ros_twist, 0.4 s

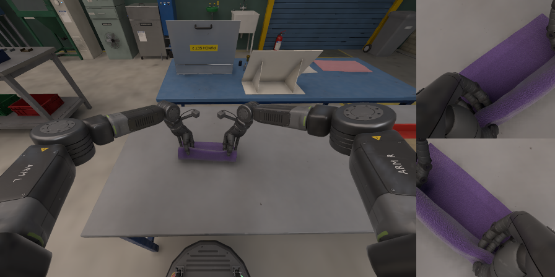R 512 -90 53, -59 16 -80, 81 19 -56, 20, tips 15 29 125, 21 64 126, 4 65 126, -13 59 122, -28 60 110. L 518 87 53, -58 -16 -80, -81 19 55, 24, tips 15 -27 124, 21 -66 125, 4 -67 125, -13 -62 122, -27 -63 110. Base. Head 0 46. Camera 86 0 608, 68 0 -73, 0 -100 0

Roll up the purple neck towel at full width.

right_twist: {linear: {x: 0.031, y: 0.000, z: -0.008}, angular: {x: 0.01, y: 0.45, z: 0.00}}
right_gripper: {position: 0.015}
right_thumb: {thumb_x: 0.000, thumb_y: 0.003, thumb_z: 0.001}
right_index: {index_x: 0.000, index_y: -0.004, index_z: -0.001}
right_middle: {middle_x: 0.000, middle_y: -0.006, middle_z: -0.002}
right_ring: {ring_x: 0.000, ring_y: -0.003, ring_z: 0.000}
right_little: {little_x: 0.002, little_y: -0.002, little_z: 0.000}
left_twist: {linear: {x: 0.030, y: 0.001, z: -0.008}, angular: {x: 0.01, y: 0.45, z: 0.00}}
left_gripper: {position: 0.023}
left_thumb: {thumb_x: 0.000, thumb_y: 0.000, thumb_z: 0.000}
left_index: {index_x: 0.000, index_y: 0.000, index_z: 0.000}
left_middle: {middle_x: 0.000, middle_y: 0.000, middle_z: 0.000}
left_ring: {ring_x: 0.000, ring_y: 0.000, ring_z: 0.000}
left_little: {little_x: 0.000, little_y: 0.000, little_z: 0.000}
cmd_vel: {linear: {x: 0.000, y: 0.000}, angular: {z: 0.000}}
head: {pan: 0.00, tilt: 0.00}
